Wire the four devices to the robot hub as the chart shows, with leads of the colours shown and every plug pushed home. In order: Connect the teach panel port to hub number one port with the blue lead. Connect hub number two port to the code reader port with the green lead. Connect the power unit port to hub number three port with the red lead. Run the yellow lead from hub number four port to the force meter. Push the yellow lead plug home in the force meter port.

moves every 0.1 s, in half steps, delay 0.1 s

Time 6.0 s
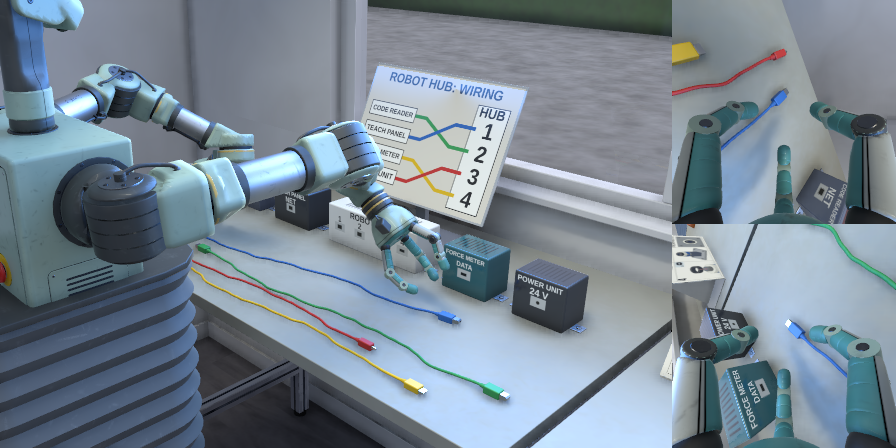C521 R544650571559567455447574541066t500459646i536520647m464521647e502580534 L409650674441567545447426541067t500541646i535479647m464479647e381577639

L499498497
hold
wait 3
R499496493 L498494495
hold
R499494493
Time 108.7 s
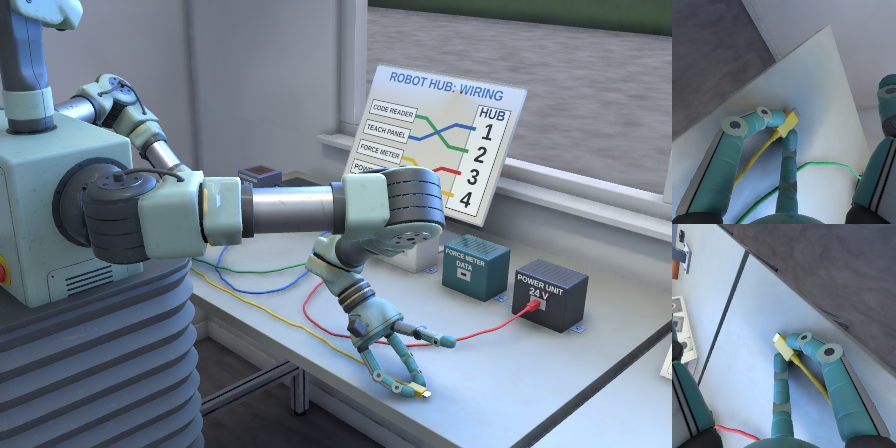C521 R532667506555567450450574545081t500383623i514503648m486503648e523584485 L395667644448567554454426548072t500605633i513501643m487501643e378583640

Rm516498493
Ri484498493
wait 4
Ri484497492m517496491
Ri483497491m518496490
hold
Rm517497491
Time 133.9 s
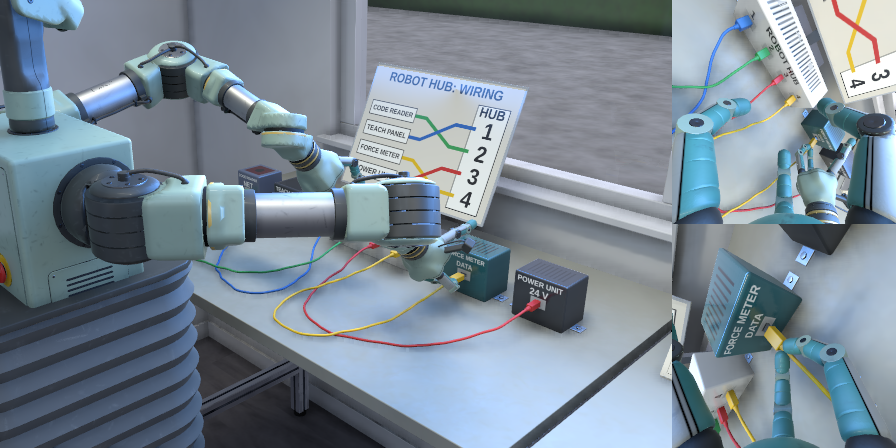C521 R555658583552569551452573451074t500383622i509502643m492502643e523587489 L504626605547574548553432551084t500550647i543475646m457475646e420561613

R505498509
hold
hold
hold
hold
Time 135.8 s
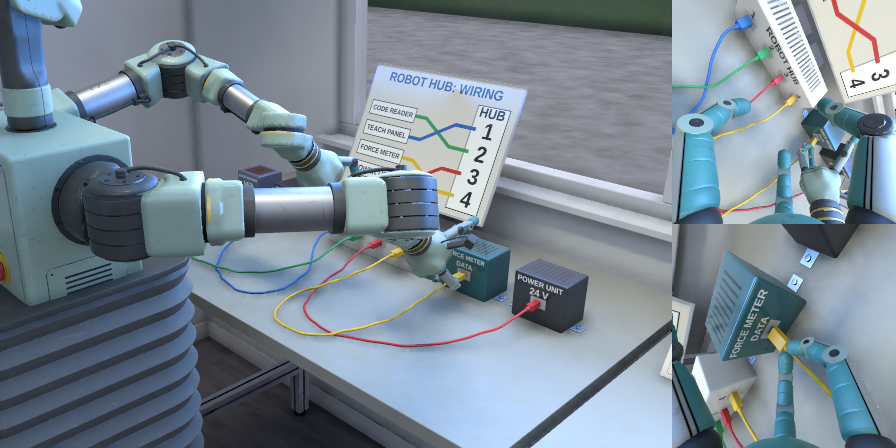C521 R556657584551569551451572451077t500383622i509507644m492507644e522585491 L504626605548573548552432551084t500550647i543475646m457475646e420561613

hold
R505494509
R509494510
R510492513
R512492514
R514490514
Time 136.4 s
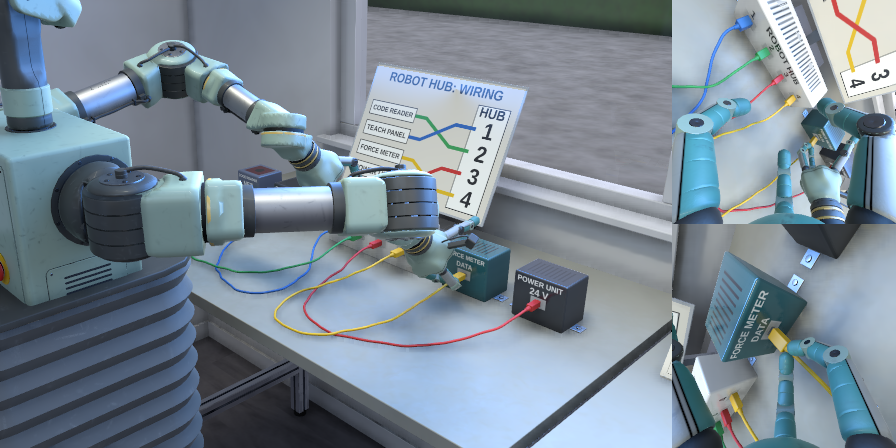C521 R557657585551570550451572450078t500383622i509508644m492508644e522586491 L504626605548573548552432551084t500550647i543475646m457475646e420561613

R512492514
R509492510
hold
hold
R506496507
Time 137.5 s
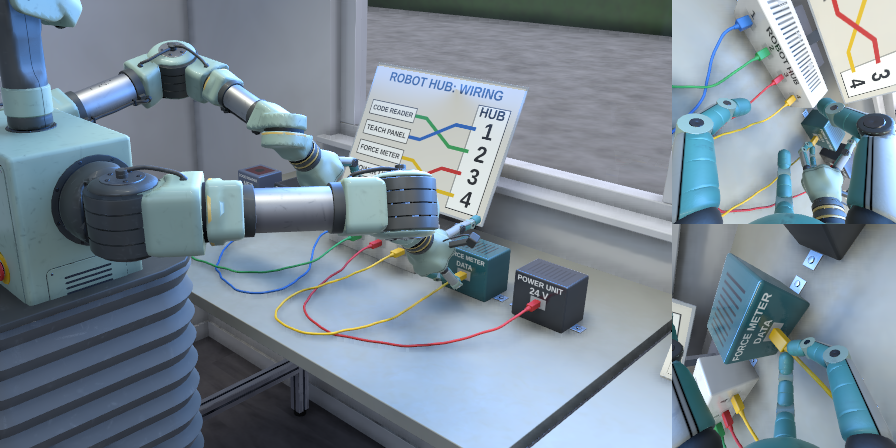C521 R557657585551569551451572451077t500383622i509508644m492508644e522586492 L504626605547574548553432551084t500550647i543475646m457475646e420561613

Rt500508508i509505499m491505499
hold
Ri509505499m491505499
Ri512506500m489506500
R494496498t500501501i508503502m491503502
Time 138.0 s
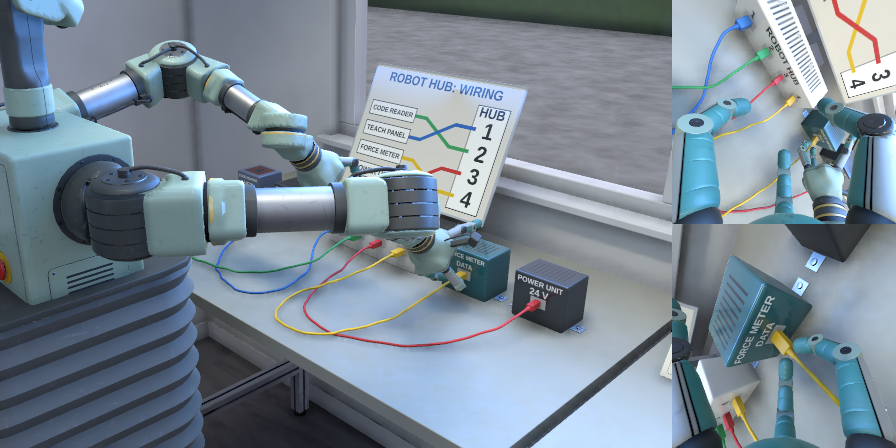C521 R558657586552569551452573451084t500391630i517512642m484512643e522586492 L505626605547574548553432552084t500550647i543475646m457475646e420561613

Ri505501503m494501503
Ri502499503m498499503
Ri500499502m500499502
hold
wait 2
R487482490t500532516i520511501m480511501
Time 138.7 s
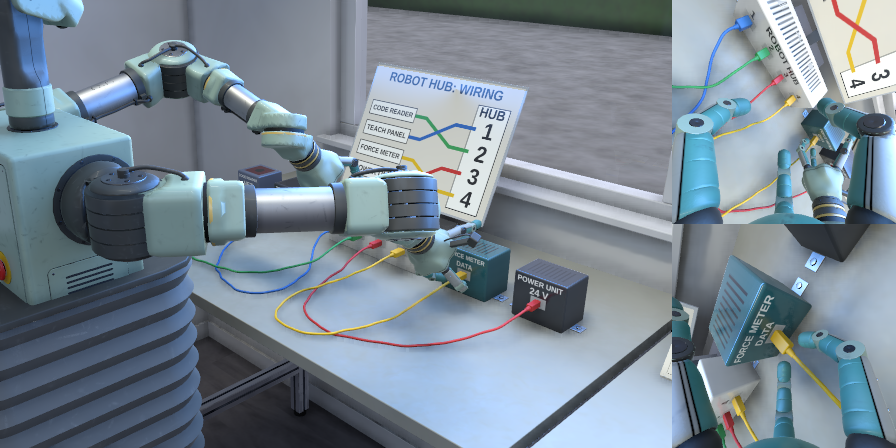C521 R558656586552569551452573451093t500391631i523514646m477514646e522586492 L504626605547574548553432551084t500550647i543475646m457475646e420561613

R478464480t500539516
R465438464
R459424453t500521502e505450452
R454414444t500519500m497502499e502438442
R453412441t500510500i500500499m500500499
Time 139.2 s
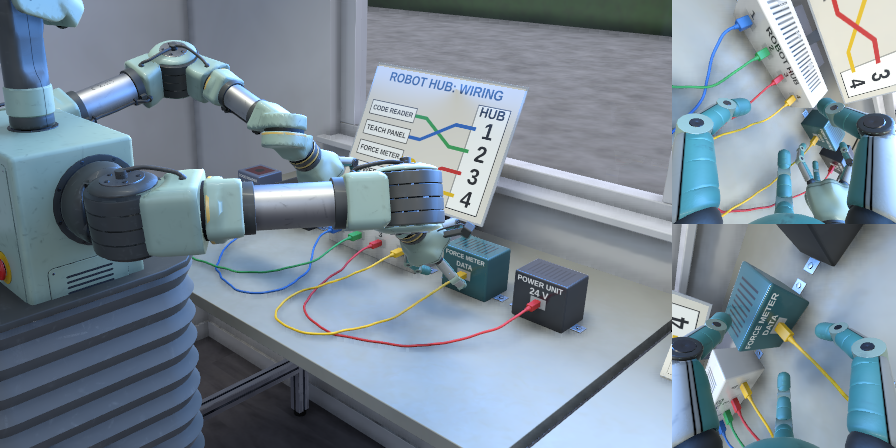C521 R553648581552568551452573451095t500431647i542524647m458524647e523580485 L504626605547574548553432551084t500550647i543475646m457475646e420561613

R455412440t500514500i488493498m512493498
R459416442t500505500i501501500m499500500
R466428447t500506500
R473440454t500503500i501501500m499501500
R481456468i503502500m497502500
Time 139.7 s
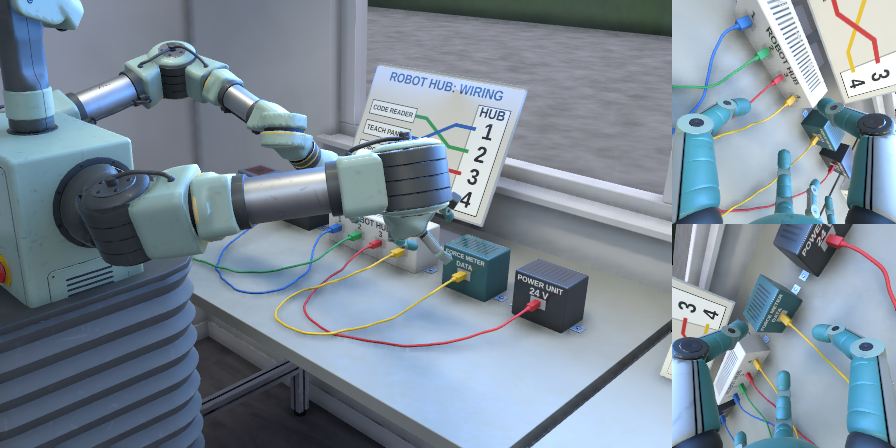C521 R545630568552568551452573451081t500447647i540523647m460523647e522568471 L504626605547574548553432551084t500550647i543475646m457475646e420561613

R487470479
R490484492
hold
R496496498
hold
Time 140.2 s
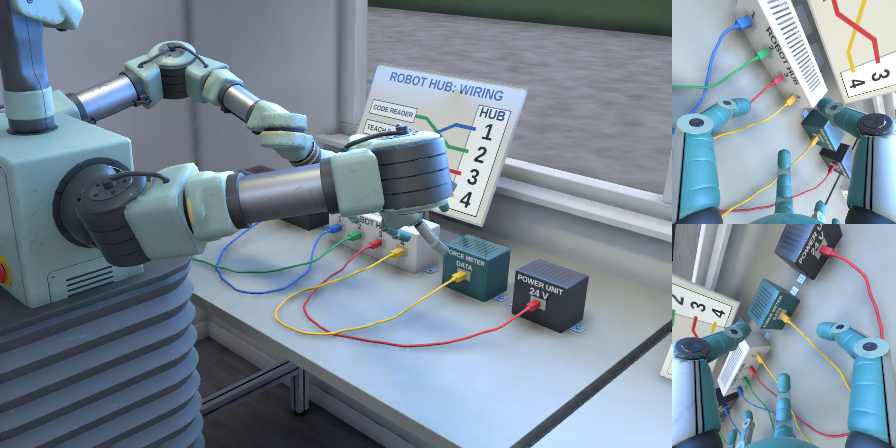C521 R542624563552569551452573451084t500450647i543525647m457525646e521565466 L504626605547574548553432551084t500550647i543475646m457475646e420562613

R496496498
hold
hold
hold
hold
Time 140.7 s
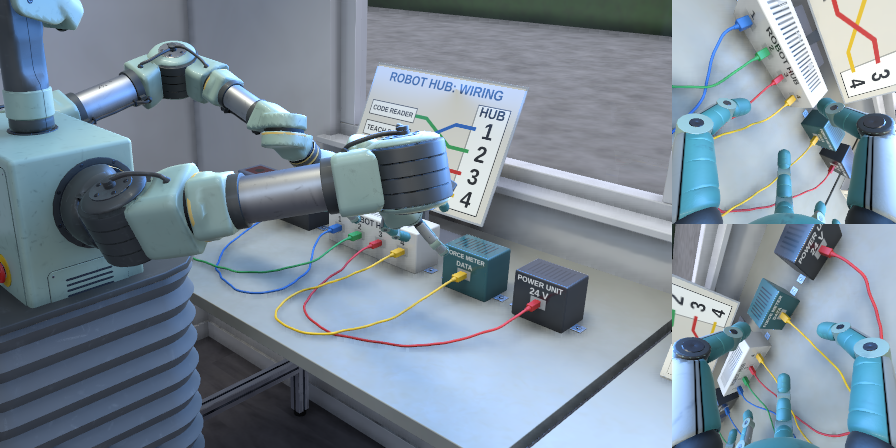C521 R542624563552569551452573451084t500450647i543525647m457525646e521565465 L504626605547574548553432551084t500550647i543475646m457475646e420561613

hold
hold
hold
hold
hold
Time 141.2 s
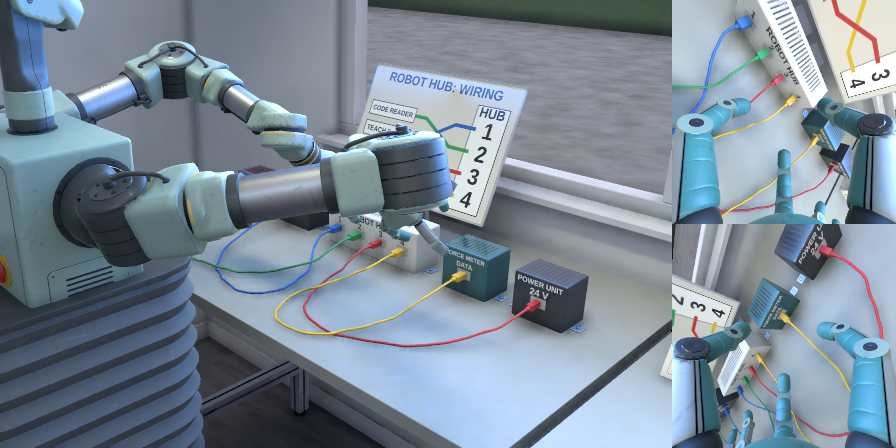C521 R542624563552569551452573451084t500450647i543525647m457525646e521565465 L504626605547574548553432551084t500550647i543475646m457475646e420561613

done
